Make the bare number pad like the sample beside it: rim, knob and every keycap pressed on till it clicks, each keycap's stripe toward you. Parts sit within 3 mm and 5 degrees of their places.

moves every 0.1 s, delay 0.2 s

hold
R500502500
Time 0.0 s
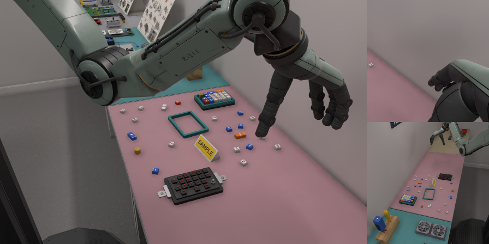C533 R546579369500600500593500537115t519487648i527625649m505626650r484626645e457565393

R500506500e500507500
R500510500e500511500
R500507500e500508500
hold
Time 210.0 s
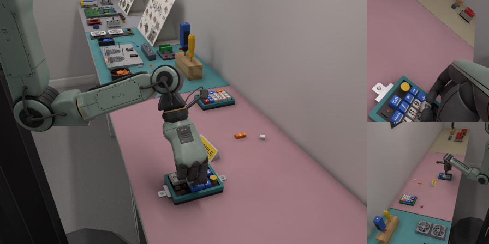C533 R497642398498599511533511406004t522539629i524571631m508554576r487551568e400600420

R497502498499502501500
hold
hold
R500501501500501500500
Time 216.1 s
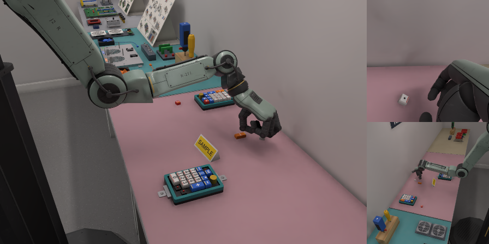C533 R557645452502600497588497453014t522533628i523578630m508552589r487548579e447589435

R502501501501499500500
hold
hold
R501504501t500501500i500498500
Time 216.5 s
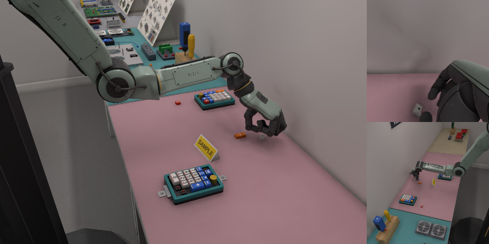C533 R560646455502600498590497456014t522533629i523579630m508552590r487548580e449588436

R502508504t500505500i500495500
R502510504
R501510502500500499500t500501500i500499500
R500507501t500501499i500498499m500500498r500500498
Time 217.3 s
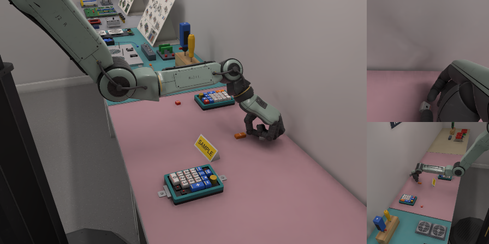C533 R561652456503600498590496456008t522537628i524575630m508552589r487548579e449588437

Rt500502500i500498500m500500499r500501500
Rt500501501m500500501r500500501
Rt500504501i500495500
Rt500504500
Rt500504500i501495500
Rt500499499i500499499
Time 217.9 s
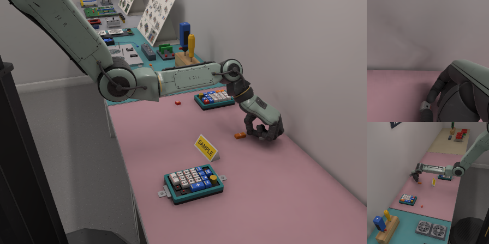C533 R561652456503600498590496456003t522539629i524571631m508552589r487548580e449588437

Rt501502498i501497498m500500499r500500499
Rt501504498i501495497m500500496r500500496
Rt501506497i501495497
R500499500m500500496r500500496
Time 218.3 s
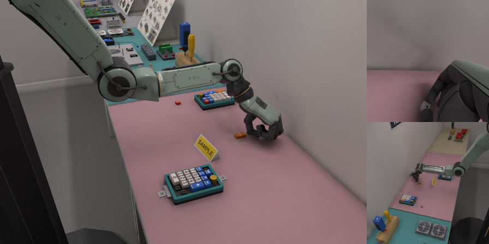C533 R561652456503600498590496456003t522539628i524570631m508552588r487548579e449588437

R500495500t501507497i501494497m500500496r500500497
R499489499m500500496r500500497
R491480492500503501500m500500496r500500497
R480474482501507502500m500500496r500501497
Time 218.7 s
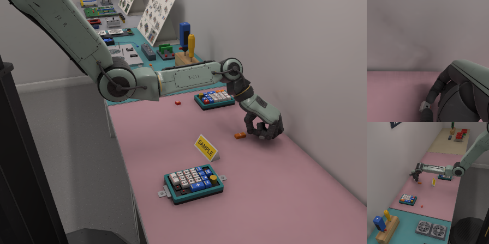C533 R561649456504600498590496456003t522539629i524570631m508552583r487548574e449588437

R468477471501511502500
R459485463501514502500m500500497r500501497
R454493459501516503500
R452499456502517503500m500501498r500501497
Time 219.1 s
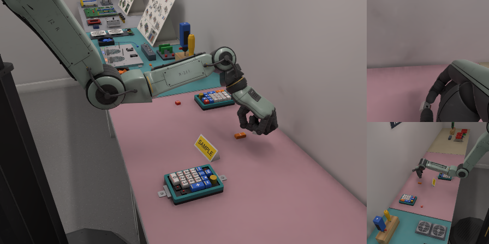C533 R548640444502600500582499443003t522539629i524570631m508552578r487549571e438593432

R451501455502517503500
R450501455502517503500
R449501455501517503500m500501499r500502499
R449501454501517504500
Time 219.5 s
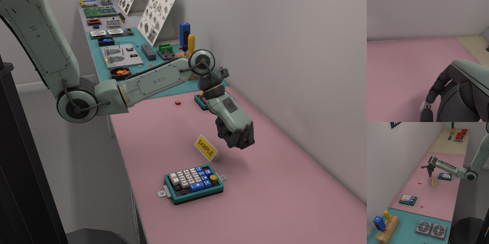C533 R526639426499600504565504424004t522539629i524570631m508553577r487550568e421598424

R450501455502518503500
R451502456502517503500
R455505460502515503500
R462508466501513502500
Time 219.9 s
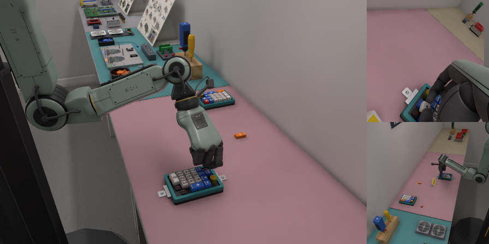C533 R504639406497600508543509410004t522539629i524570631m508554576r487552567e405600420

R472510476500510501500
R482509484500507501500
R491506492
hold
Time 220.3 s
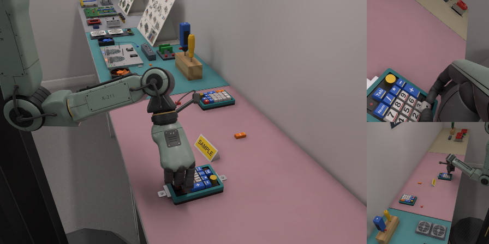C533 R491643395497599511529511405004t522539629i524570631m508554576r487552567e395599421

hold
R500500500
hold
R499501500
R499502500500501500500
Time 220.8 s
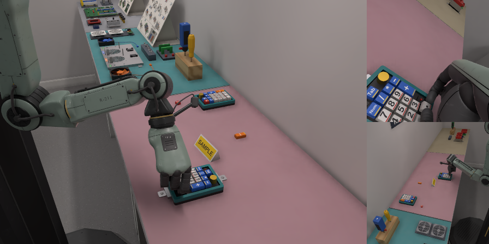C533 R490643395497599511528511405004t522539629i524570631m508554576r487552567e395599421

R499504500
R500506500
R500506500
R500505500
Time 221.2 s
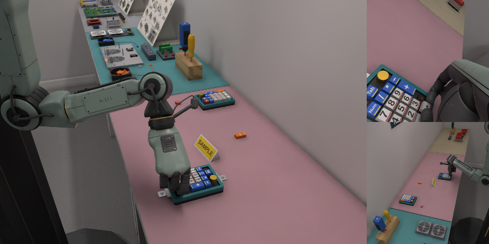C533 R490645395497599511527511404004t522539629i524570631m508554576r487552567e394599421

hold
hold
hold
R500502500t500505498i500495498
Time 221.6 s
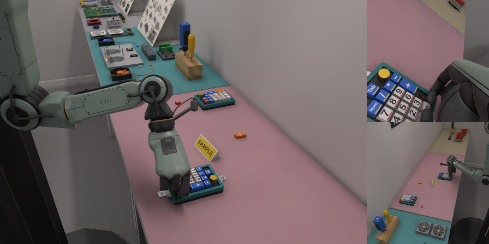C533 R490646395497599511527511404004t522539628i524570631m508554576r487552567e394599421

Rt500502499i500498499
Rt500499500i500501500
R500501500
R500500500t500498500
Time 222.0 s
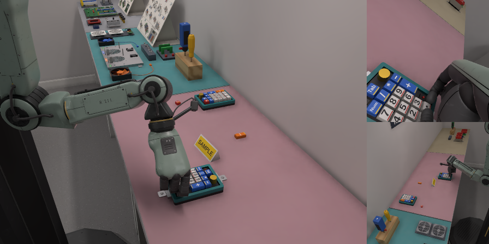C533 R490646395497599511527511404005t522538628i524570631m508554576r487552567e394599421

R500499500i500502500
R500496500497500499500t501496501i500504500
R500492501493500498500t500493501i499508500m500499504r500498503
R500491501489500497500t500491502i498511500m500499507r500497507
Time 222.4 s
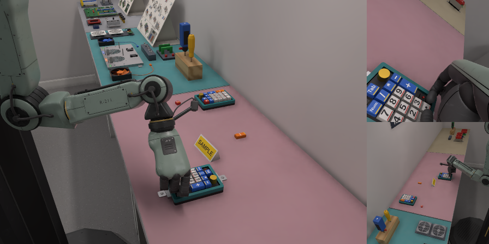C533 R490645395498600509527509404008t522536628i524572631m508554576r487552567e394599421

R500492501488500496500t499489502i498512500m500500507r500497508
R501494500490500497500t499490503i499511500m500500507r500498508
R502496500494500498500t498490506i498510504m500500506r500499506
R501499500497500499500t498495504m500499506
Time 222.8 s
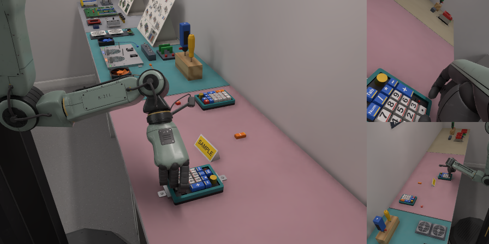C533 R490642394502600493527492404026t522524631i522586631m508553584r487549575e391599419

Rt499498502
Ri500501501r500500501
Rt500500499
R501500498
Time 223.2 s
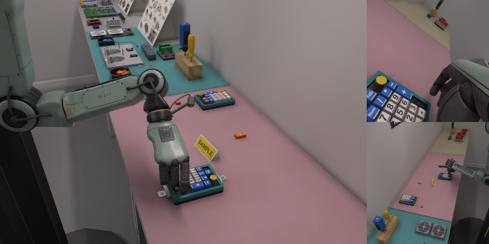C533 R490642394503599490527489404034t520519634i521593635m508552589r487548579e391599419

R504500492
R506500487
R505501488
R504503492
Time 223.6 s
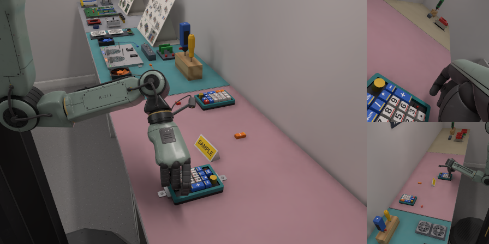C533 R492642391503599490527490404034t520519634i521593635m508552589r487548580e392599420

R502504496
R501506499
R500511500t501500500
R500516500
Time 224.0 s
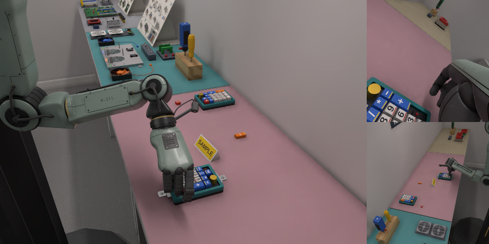C533 R493643389503599490527490404034t520520633i521593635m508552589r487548580e393599420

R500515498
R500513497t503498504
hold
Rt504496505
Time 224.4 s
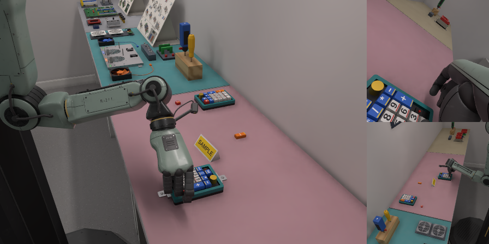C533 R493644390503600492528491404031t518522630i521593635m508552589r487548580e393599420

R500510497t504501499i500498497
R500501497t504505498i501495495
R501490499498499500500t503509498i501492496
R507485507498492500500t501511499i502490498
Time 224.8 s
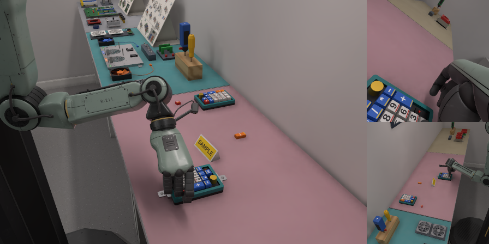C533 R493644389503600492527491404030t521523630i521590632m508552589r487548580e393599420

R512487518499483500500t500499499i500500499
R517493530500473500500t500499499i500499499m500500498r500501498
R522498539501465500500t500494500i500498500m499500500r500501500
R523500544501460500500t500500501m500500501r500500501
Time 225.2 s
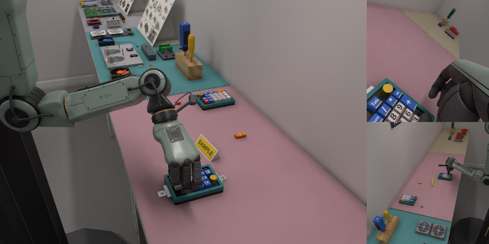C533 R498639396504600491551490414022t522528628i522585630m508552589r487548579e392599419

R522500548501459500500t500504501i500496501m500500501
R518500550502460500500
R515500550502461500500t500505499i500498500
R513499550502461500500t500502500i500499500
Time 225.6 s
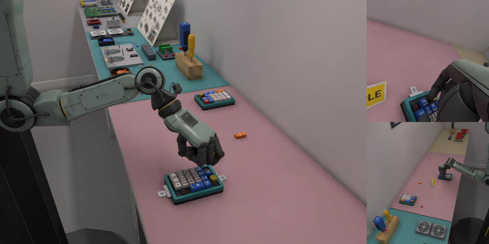C533 R508639417507600495591492459018t522530629i523581631m508552590r487548580e390599419

R511499552502461500500t500500499i500497499m500500499r500500499
R508500554502461500500t500499500i500499500m500500501
R504500556501461501500m500500501
R501499558501460501500t500501500i500502500m500500501
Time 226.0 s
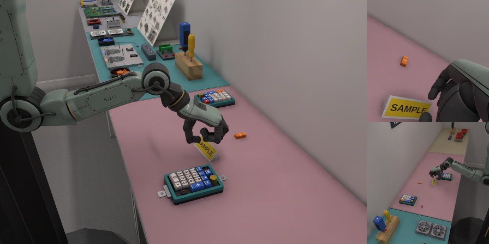C533 R513639440507600500598493517015t522531628i523579630m508552589r487548580e396599419

R498500560502459501500t500502500i500501500
R494500562502458501500
R491499561501459501500r500500501
R487499560501459501500
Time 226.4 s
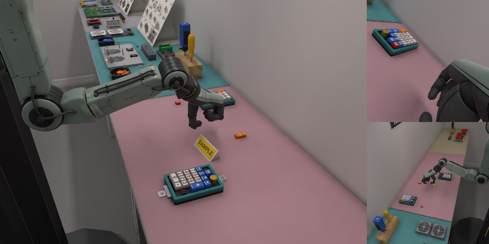C533 R512639467505600503570495571014t522533629i523580630m508552590r487548579e409600421

R483499560501460501500
R480501559500461501500
R476505558500461501500
R474508555500462502500
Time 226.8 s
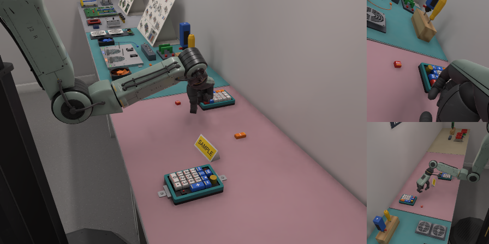C533 R505640493502600503517496598014t522533629i523580630m508552590r487548580e425597429

R475511547500467501500
R478511538501474501500
R482510527501481501500
R488507516501488501500
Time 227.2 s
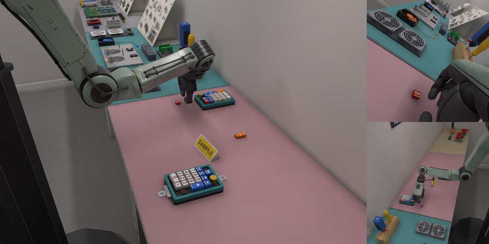C533 R495645515499600503468497595014t522533629i523580630m508552590r487548580e437592441

R494503507501494501500
hold
hold
hold
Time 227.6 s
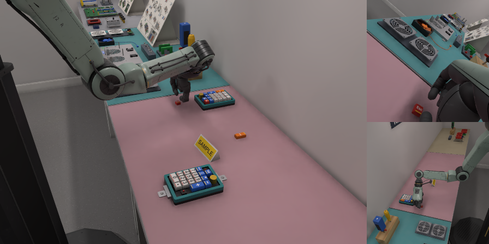C533 R492646519498600503457496590014t522533629i523580630m508552590r487548580e439590444

R498503499t500502500i500498500
R496507498t500504500i500495500
R496510498t500504500
R498511498t500503500
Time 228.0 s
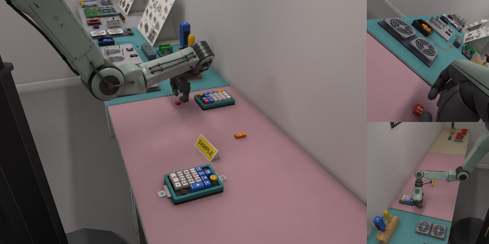C533 R491648519498600503457496590012t522535629i523578631m508552590r487548580e438591443

R499508499t500500499i500499499m500500499r500500499
R500505500t500498500i500499500
Rt500501500
Rt500501500i500498500
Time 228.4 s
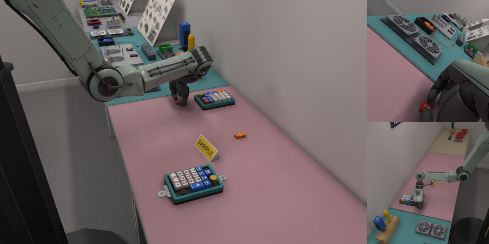C533 R490651518498600503457496590008t522536628i524575630m508552589r487548580e438591443

Rt500501500i500499500m500500501
hold
Rt500501500i500499500
Rt500504500i501495500
hold
Rt500504500i501495500
Rt500499500i500499500
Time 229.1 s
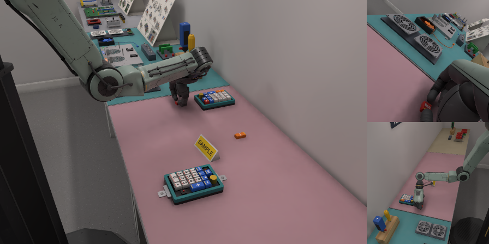C533 R490652518498600503457496590004t522539628i524572631m508552590r487548579e438591443

Rt500502498i500497498m500500498r500500499
Rt501504497i501496497m500499496r500500496
Rt501505497i501495497
R500499500t501507498i501494498m500500496r500500496
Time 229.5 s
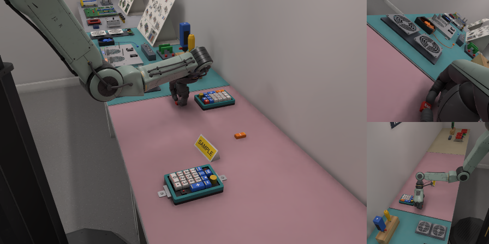C533 R490652518498600503457496590003t522539628i524570631m508552589r487548579e438591443

R500495500m500500496r500500497
R500489498m500500496r500500497
R502480487499505499500m500500496r500501497
R505474474499512499500i501494496m500500496r500501497
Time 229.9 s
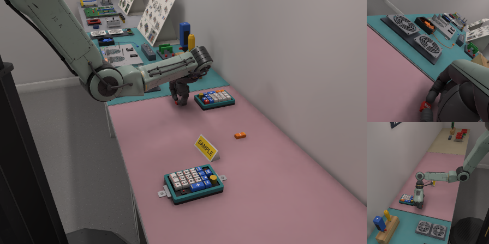C533 R490650518498600503457496590003t522539629i524570631m508552584r487548574e438591443

R508477459499519500500
R511484447498525500500m500500497r500501497
R512493440497528500500
R513498437497530500500i501494497m500501498r500501498
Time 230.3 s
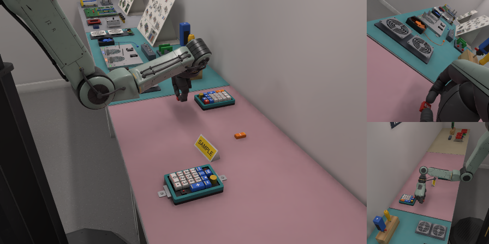C533 R493640504500600502478498598003t522539629i524570631m508552579r487549571e428596433

R514501436496531500500m500501498r500501498
R514501435496531501500
R514501435497531501500m500502499r499501499
R514501436497530501500
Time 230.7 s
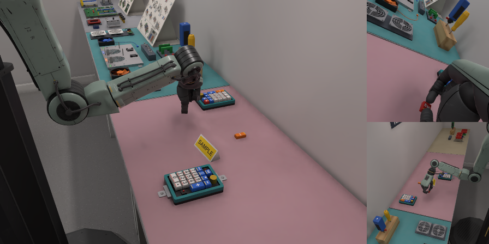C533 R498639476499600498524502597003t522539629i524570631m508553577r487551568e414599423

R514501435496530501500
R514501435496531502500
R514500435496531502500
R514501436496530502500
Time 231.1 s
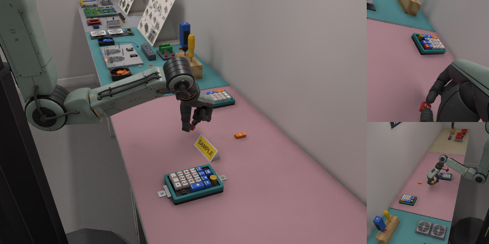C533 R504639447495600496565506576004t522539629i524570631m508554576r486552567e407600420

R513505442497527501500
R511508451498523501500
R508509464498517501500
R506508477498511501500
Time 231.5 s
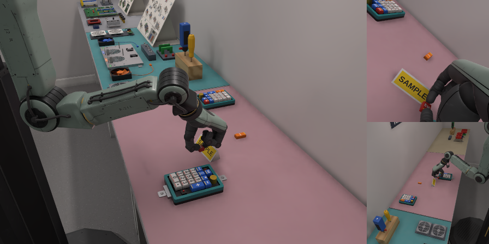C533 R509641421491600497590510542004t522539629i524570631m508555576r486552567e407600420

R503505488498506501500
hold
hold
hold
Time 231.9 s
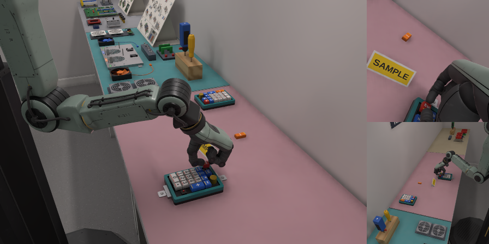C533 R511643412488599497595512528004t522539629i524570631m508555576r486552567e408600419

R500503500
R500506500
R500508500
R499507500
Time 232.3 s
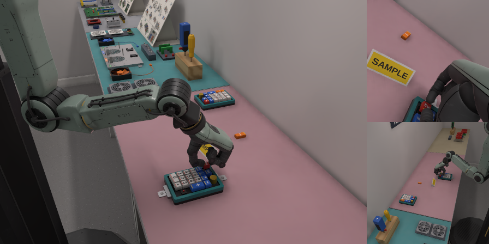C533 R511644412489599497595512528004t522539629i524570631m508555576r486552567e408600419

hold
R500502500
hold
hold
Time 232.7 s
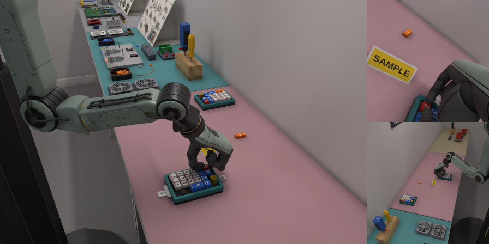C533 R511646412489599497595512528004t522539629i524570631m508555576r486552567e407600419

Rt500503499i500497499
R500503500t500500501i500499500
Rt500499500i500501500
R500502500t500499500
R500501499t500498500i500502500
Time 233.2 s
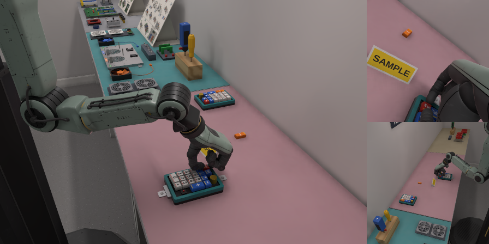C533 R511646412489599496595512528004t522539629i524570631m508555576r486552567e407600419

R500500499t500498501i500502500
R499496500502500496500t500493501i499505500m500500501r500500501
R499492500503500492500t500489501i499509500m500499506r500498506
R498492500503500490500t500489500i498512500m500500507r501497508
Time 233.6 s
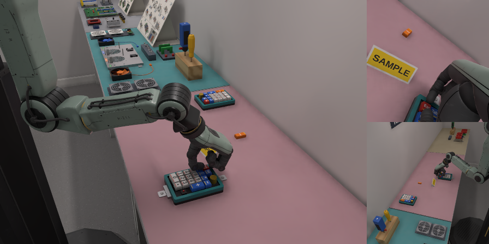C533 R511646412489599497595511528007t522538629i524572631m508555576r486552567e406600420

R499493500503500488500t500490500i499512500m500500507r501497508
R500494501503500490500t499491505i498511502m500500506r501499506
R500496501502500493500t497493505i498509504m500499505r500500505
R501498500t499496504m500499505
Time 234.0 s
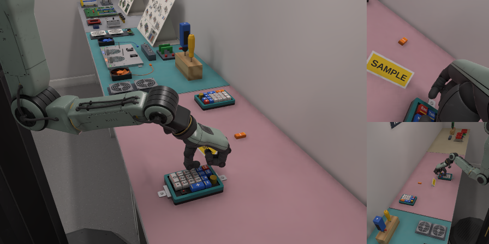C533 R511642412505600502596494528026t522525629i522586631m508554584r487548576e398600422

Rt499499501m500499503
hold
hold
R507500504t501500500
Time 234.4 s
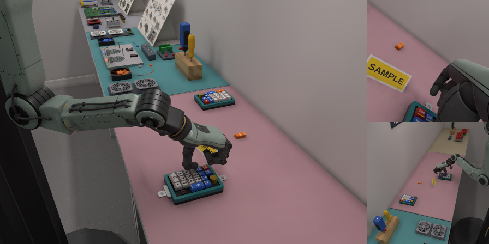C533 R511642412510599503595490528034t520519634i521593635m508553589r487549579e397600422

R514501507
R513502506
R509503504
R504504502
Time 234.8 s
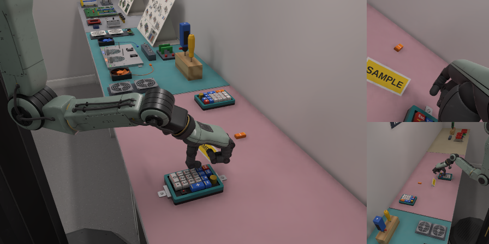C533 R515642414510599503596490528034t521520634i521593635m508553589r487549580e400600421

R501506501
R500511500
R500517500
R501516501
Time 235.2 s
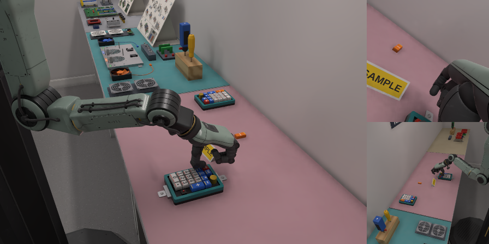C533 R517643415510600502596490528033t521520633i521593635m508553589r487549580e401600421

Rt500498503
R502514501501500499500t500497504
Rt500496505
hold
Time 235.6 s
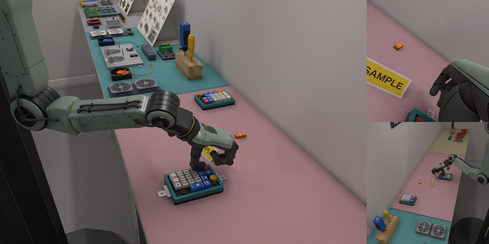C533 R516644414509600502596491527032t520522631i521593635m508553589r487549580e401600421

R501512501t501501499i501498497
R501502501t502505498i502494495
R502491503501498499500t502509498i502492496
R507485510501491499500t501511499i501490499
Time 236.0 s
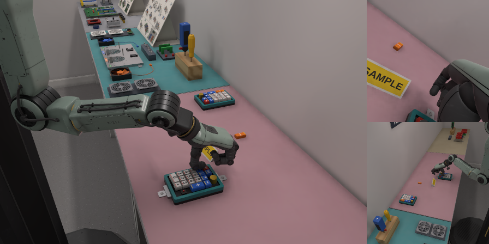C533 R516644415509600502596491527032t520521630i521592633m508553589r487549580e401600421

R511487519500481499500t500499499i500500499
R518493529500471500500t500499499i500499499m500500498r500500498
R524498537500463501500t500494500i500498500m500500501r500500501
R526500539499461502500t500501500m500500501r500500501
